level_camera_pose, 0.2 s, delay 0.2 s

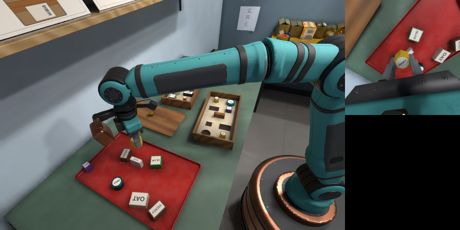R -166 461 399, 0 100 0, 50 0 -86, 35. Base. Camera 584, -5 66 75, 100 7 0
R458615350500600500550500414035 B500500500

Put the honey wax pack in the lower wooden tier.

R471614375500600500543500409000
